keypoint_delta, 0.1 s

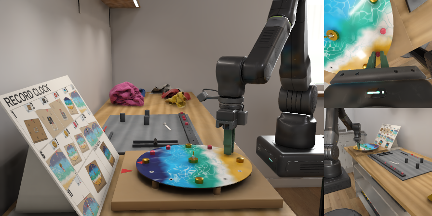R 189 283 833, 0 100 0, 47 1 88, 13. Base. Camera 344, 0 19 98, 100 0 0

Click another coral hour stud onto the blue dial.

R499501499496500490509499513 B500500500
